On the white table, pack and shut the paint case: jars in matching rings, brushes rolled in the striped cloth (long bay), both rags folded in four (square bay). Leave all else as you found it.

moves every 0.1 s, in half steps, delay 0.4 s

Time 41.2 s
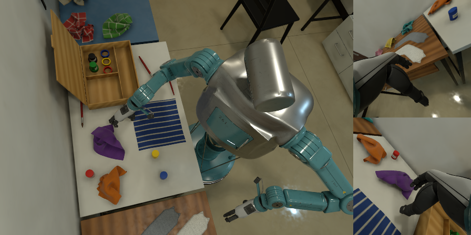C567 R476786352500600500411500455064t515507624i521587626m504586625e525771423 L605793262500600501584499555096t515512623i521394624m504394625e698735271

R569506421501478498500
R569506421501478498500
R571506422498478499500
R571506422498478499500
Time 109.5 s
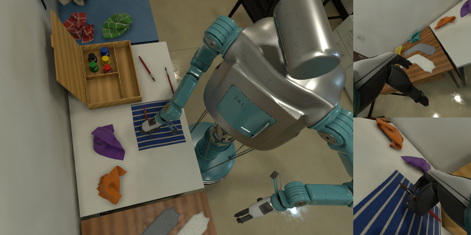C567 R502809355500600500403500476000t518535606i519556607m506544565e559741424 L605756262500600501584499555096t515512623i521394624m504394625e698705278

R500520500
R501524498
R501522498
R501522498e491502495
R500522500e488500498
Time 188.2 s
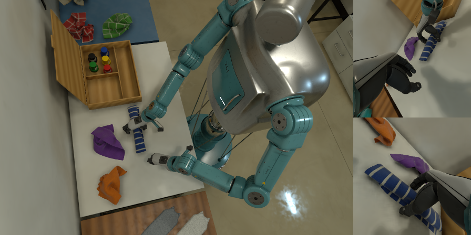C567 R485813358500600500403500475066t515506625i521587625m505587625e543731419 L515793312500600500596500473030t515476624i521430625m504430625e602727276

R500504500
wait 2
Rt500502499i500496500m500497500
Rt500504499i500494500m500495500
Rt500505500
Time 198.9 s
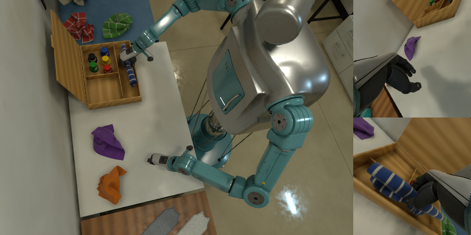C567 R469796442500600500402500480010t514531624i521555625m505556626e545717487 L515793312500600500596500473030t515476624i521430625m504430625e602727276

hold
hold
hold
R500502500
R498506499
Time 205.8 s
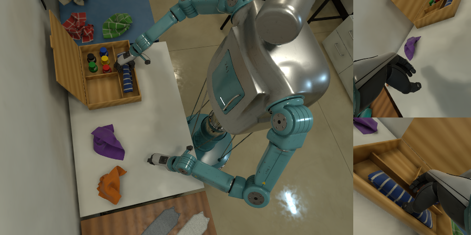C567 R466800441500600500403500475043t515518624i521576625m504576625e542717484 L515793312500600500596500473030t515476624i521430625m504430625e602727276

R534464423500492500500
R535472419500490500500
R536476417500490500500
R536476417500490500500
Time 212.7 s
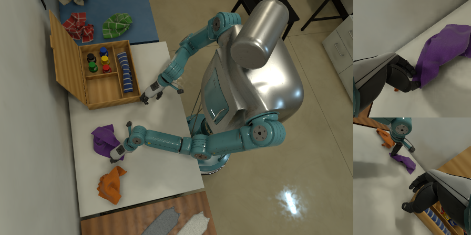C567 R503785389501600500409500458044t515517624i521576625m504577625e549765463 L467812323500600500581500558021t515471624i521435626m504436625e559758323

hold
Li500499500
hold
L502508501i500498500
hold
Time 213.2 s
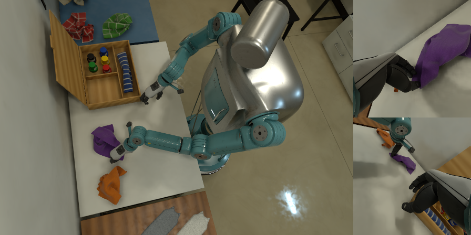C567 R503785389501600500409500459044t515517624i521576625m504577625e549765463 L466813323500600500581500558021t515471624i521436625m504436625e559758324

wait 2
Lt500495500i500503500m500504500
hold
Li500504500m500504500
Lt501495500i500504500m500504500
Li500504500m500504500
Lt501496500i500504500m500504500
Lt500495500i500504500m500504500
Li500504500m500504500
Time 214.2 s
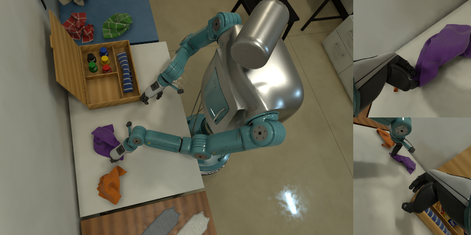C567 R503785389501600500409500459044t515517624i521576625m504577625e549765463 L466813323500600500581500558012t515467624i521439625m504440625e558758324

Lt500495500i500504500m500504500
Lt500495500i500504500m500505500
Lt500495500i500505500m500505500
Lt500494500i500505500m500505500
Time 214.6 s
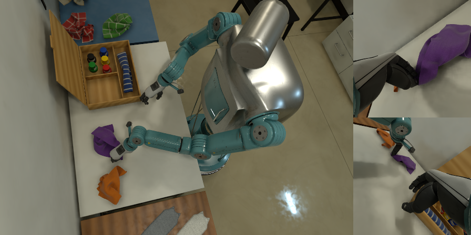C567 R503785389501600500409500458044t515517624i521576625m504577625e549765463 L466813323500600500581500558002t515462625i521444625m504445625e558758324

Lt501494500i500505500m500505500
Li500503499m500501500
Lt501490496i500507497m500503498
Lt502481493i499513495m501507497
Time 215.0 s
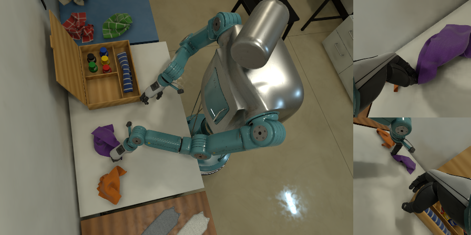C567 R503785389501600500409500458044t515517624i521576625m504577625e549765463 L466813323500600500581500558000t514459625i521448626m504451625e558758324

Lt503475490i498517493m501509496
Lt503477491
hold
hold
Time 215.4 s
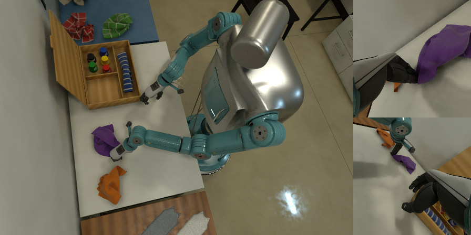C567 R503785389501600500409500459044t515517624i521576625m504577625e549765463 L466813323500600500581500558000t514456625i522450626m504453625e558758324

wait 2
L504494500e504502489
L507480498e504502478
L507468498e504500474
L506464500e502498473
L506466502e498496471
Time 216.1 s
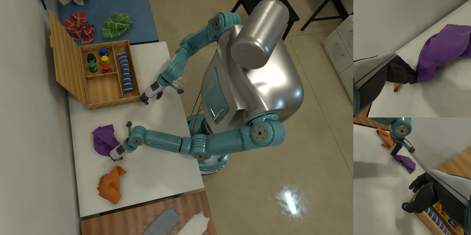C567 R503785389501600500409500459044t515517624i521576625m504577625e549765463 L466813323500600500581500558000t514456625i521450626m505454625e559758323

L504470501t501499499i500502499m499498500e497494473
L503482499t501501499i500500499m499496500
L501492498i500500499
Lt501496499i499503499m500498500
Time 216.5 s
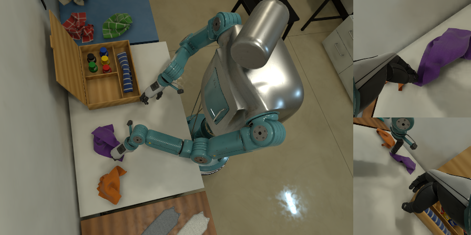C567 R503785389501600499409500458044t515517624i521576625m504577625e549765463 L468806323500600500581500558000t514456625i521450626m505454625e559758317

Lt501492497i499507498m500501499
Lt501495499i499504499m501500500
Lt501498499i500503499m500499500
hold
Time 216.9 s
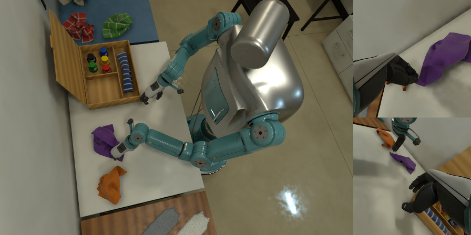C567 R503785389501600500409500458044t515517624i521576625m504577625e549765463 L468803323500600500581500558000t515457624i521448626m504451625e559758315

hold
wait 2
Lt500497498m500500501
hold
Lm500501500
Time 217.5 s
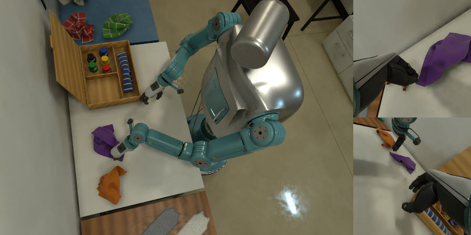C567 R503785389501600500409500459044t515517624i521576625m504577625e549765463 L468803323500600500581500558000t514457624i522448626m504450625e559758315

hold
Lt500497499i500502499m500499500
L501500503500496500500t500504500i500495500m500493501
L500500506500490500500t500515501i501485501m500486501
L497502507500484500500t500522501i502480501m500481502e486490508
L497502507500480500500t500518500i500483500m500488499e480484501
L497502507500478500500m500489500e478482500
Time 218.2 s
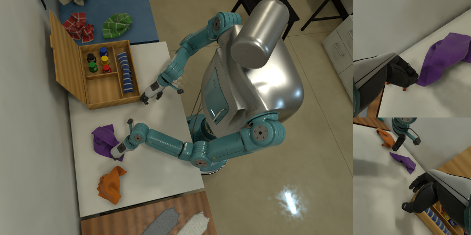C567 R503785389501600500409500458044t515517624i521576625m504577625e549765463 L468803324500600500580500560000t514459624i522447625m504448625e559758316

L496500509500478500500e479482505
L498502510500480500500t501501500i499499500m500496500e478482507
L498502510500480500500e478480507
L497500507500480500500t501499501i499501500e477478508
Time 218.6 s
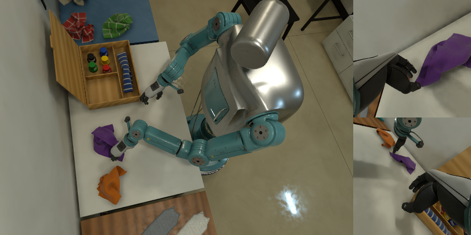C567 R503785389501600500409500459044t515517624i521576625m504577625e549765463 L468803325500600500572500569032t514478624i522429626m504433625e555755317

L496502509501478498500e480476514
L496502509501478498500e477476515
L498500510500480500500e478478513
L498500506500484500500e485480511
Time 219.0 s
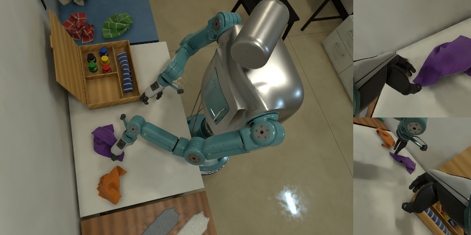C567 R503785389501600500409500459044t515517624i521576625m504577625e549765463 L467804327500600500559500580035t515479624i521428626m504429625e551751318

L499500504500490500500
L499500502500494500500
hold
L500500500
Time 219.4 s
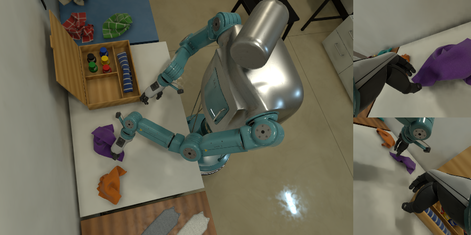C567 R503785389501600500409500458044t515517624i521576625m504577625e549765463 L467804329500600500549500587034t515478625i521428626m504429625e546746321

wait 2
L500506500
L500516500e496496499
L500522500e496494500
L498522499e497492503
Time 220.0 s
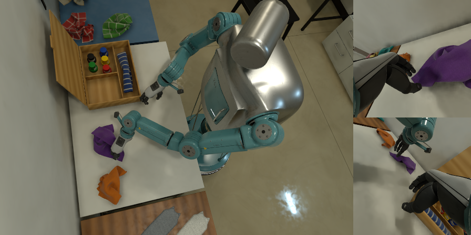C567 R503785389501600500409500458044t515517624i521576625m504577625e549765463 L467804329500600500547500588034t515478625i521428626m504429625e546745322

L499522502e496494505
L500522500e496494505
L500518500e498496506
Le501498503
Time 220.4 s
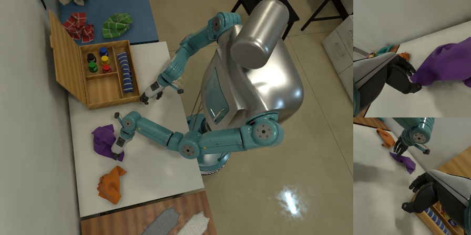C567 R503785389501600500409500458044t515517624i521576625m504577625e549765463 L467808329500600500547500588034t515478625i521428626m504429625e545744323

hold
hold
Lt500499500i500502500
Lt500494500i500507500m500505501
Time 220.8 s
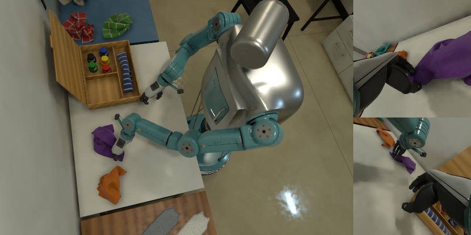C567 R503785389501600500409500459044t515517624i521576625m504577625e549765463 L467811329500600500547500588034t515478625i521428626m504429625e544743324

Lm500505501
Lt500494500i500507500m500505500
Lt500495500i500507500m500506500
Lt500495500i500507500m500506500
Lt500495500i500507500m500506500
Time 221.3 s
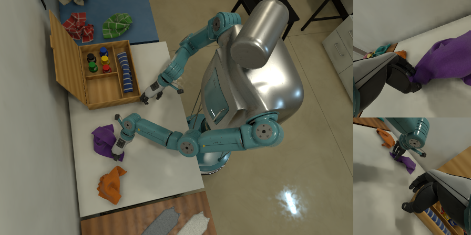C567 R503785389501600500409500458044t515517624i521576625m504577625e549765463 L467811329500600500547500588024t515473625i521434626m504433626e544744324

Lt500495499i500507499m500506499
Lt500495499i500507499m500506499
Lt500495500i500507500m500506500
Lm500505500
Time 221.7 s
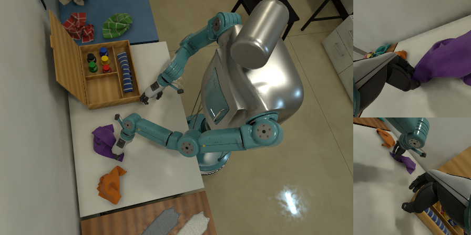C567 R503785389501600500409500458044t515517624i521576625m504577625e549765463 L467811329500600500547500588013t516468625i521441626m504439626e544744324

Lt499497500i500505499m500505500
Lt499495500i500505499m500506500
Lt500494500m500505500
Lt500493500m500505500
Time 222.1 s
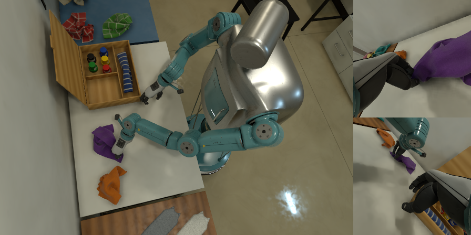C567 R503785389501600500409500458044t515517624i521576625m504577625e549765463 L467811329500600500547500588001t516463625i521448626m504446625e544744324

Li500502499m500501499
Lt501488496i499508497m500504498
Lt502480492i498513494m501507496
Lt503476490i498517493m501509496
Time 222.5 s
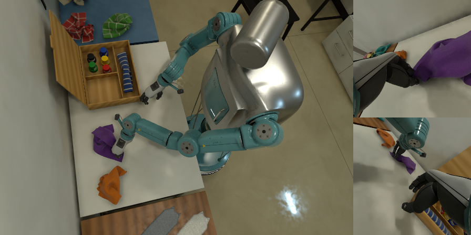C567 R503785389501600500409500458044t515517624i521576625m504577625e549765463 L467811329500600500547500588000t515462626i521449626m504451626e544744324

hold
hold
hold
hold
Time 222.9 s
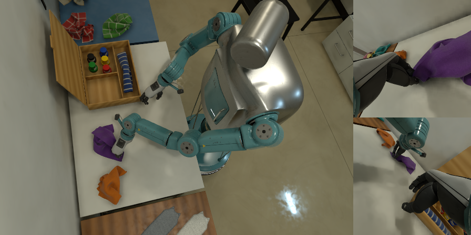C567 R503785389501600500409500458044t515517624i521576625m504577625e549765463 L467811329500600500547500588000t514461625i520449626m504452625e544744324

hold
hold
hold
hold
hold
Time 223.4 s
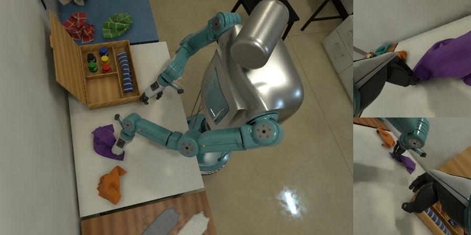C567 R503785389501600500409500458044t515517624i521576625m504577625e549765463 L467811329500600500547500588000t517460625i517449625m504454625e544744324

hold
L500486500500504500500
L502472501500508500500e504500463
L504458501500512500500e500496449
L504450501500516500500e500492444
L507446503500518500500e503494448
L514448503500518500500e508496452
L520450503500516500500
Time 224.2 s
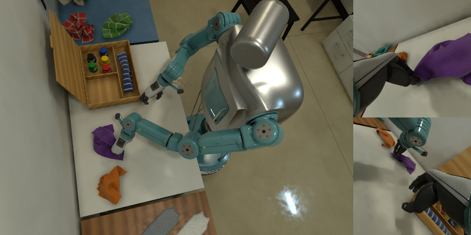C567 R503785389501600499409500458044t515517624i521576625m504577625e549765463 L467806329500600500551500586000t517460625i517449625m504454625e544744318

L527454502500516500500
L532462501500518500500
L533470502501524498500
L535474503501526498500
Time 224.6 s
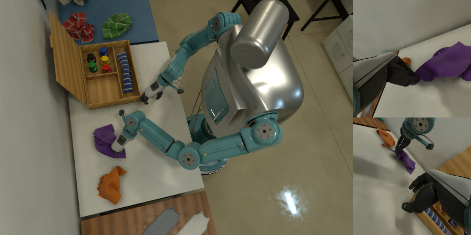C567 R503785389501600499409500458044t515517624i521576625m504577625e549765463 L470795330499600500562500579000t517460625i517449625m504454625e546743307

L537474504500526500500
L542472503500526500500
L544472504501526498500
L546474503501526498500
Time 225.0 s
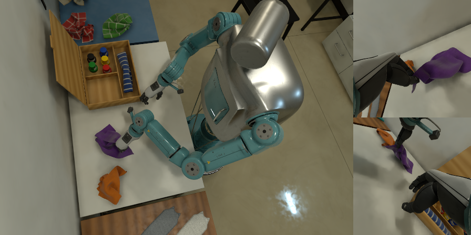C567 R503785389501600499409500458044t515517624i521576625m504577625e549765463 L477788330500600500574500568000t517460625i517449625m504454625e550744298

L548476503500526500500e523492457
L550476504500526500500
L550476504501526498500
L548476503501524498500
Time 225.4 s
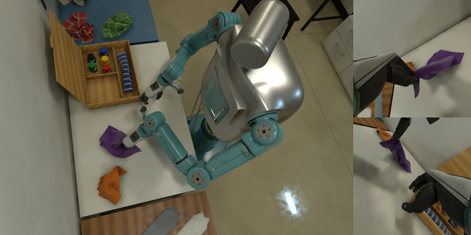C567 R503785389501600499409500458044t515517624i521576625m504577625e549765463 L485783331500600500584500554000t517460625i517449625m504454625e555744289

L546476503500524500500
L538480502500520500500
L529486503501514498500
L515492501501508498500
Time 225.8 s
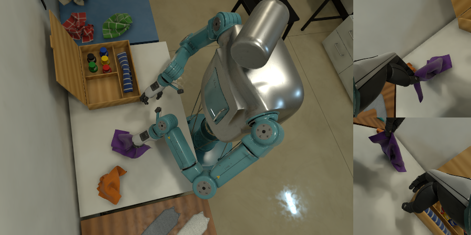C567 R503785389501600499409500458044t515517624i521576625m504577625e549765463 L496777332500600500593500536000t517460625i517449625m504454625e560742281

hold
L500500500
hold
hold
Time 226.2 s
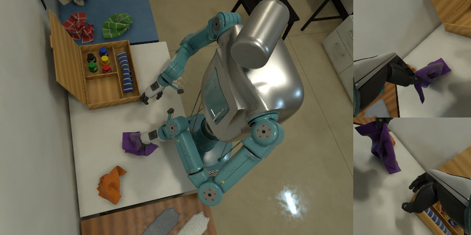C567 R503785389501600500409500458044t515517624i521576625m504577625e549765463 L503774332500600500597500525000t517460625i517449625m504454625e564741276

hold
hold
L500498500
R500502500 L500494500
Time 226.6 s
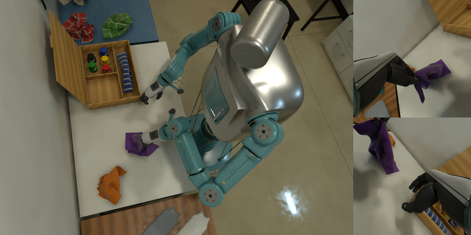C567 R503785389501600500409500458044t515517624i521576625m504577625e549765463 L503774332500600501597500525000t517460625i517449625m504454625e564741276

Re507490503 L500488500e506502511
Re511482504 L499482502e511500515
Re513476505 L500478500e513494516
Re513474505 L500476500e512488513
